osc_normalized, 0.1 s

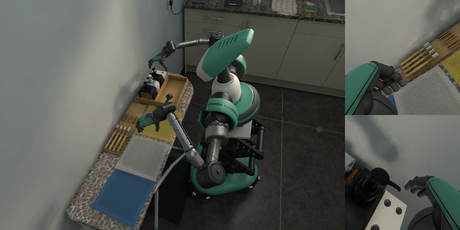R 592 -294 877, 0 -4 -100, 100 -1 0, 96, tips 15 -18 120, 21 112 120, 4 114 121, -12 114 117, -28 111 98. L 401 324 1006, 1 0 -100, -100 0 -1, 59, tips 15 -10 124, 21 -84 125, 4 -84 125, -12 -84 122, -28 -86 109. Base. Camera 48 923 1903, 23 -61 -76, -95 -30 -5

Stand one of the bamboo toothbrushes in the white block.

[-0.001, -0.008, 0.073, 0.011, 0.000, -0.001, -1.00, -0.002, 0.033, 0.010, 0.000, -0.023, 0.012, 0.000, -0.007, 0.001, 0.000, -0.009, 0.002, 0.000, 0.000, 0.000, 0.000, 0.000, 0.000, 0.000, 0.000, 0.000, -0.24, 0.000, 0.000, 0.000, 0.000, 0.000, 0.000, 0.000, 0.000, 0.000, 0.000, 0.000, 0.000, 0.000, 0.000, 0.000, 0.000, 0.000, 0.000]
